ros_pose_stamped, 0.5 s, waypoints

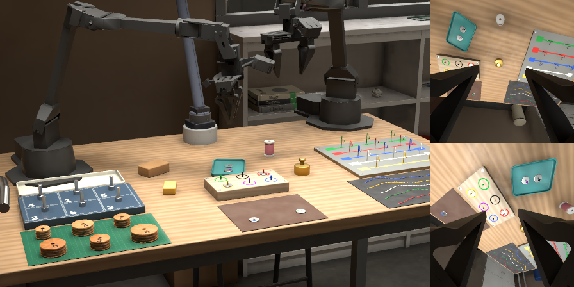R 355 -101 167, 7 8 -99, -78 62 0, 45. L 316 93 249, 2 2 -100, 5 100 3, 66. Camera 1783 -941 611, -84 46 -29, 49 87 -1
right_pose: {position: {x: 0.3554, y: -0.1009, z: 0.1666}, orientation: {x: -0.433, y: 0.899, z: 0.022, w: 0.050}}
right_gripper: {position: 0.0454}
left_pose: {position: {x: 0.3160, y: 0.0935, z: 0.2488}, orientation: {x: 0.024, y: 1.000, z: 0.012, w: 0.011}}
left_gripper: {position: 0.0660}

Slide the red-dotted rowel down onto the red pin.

finished: true
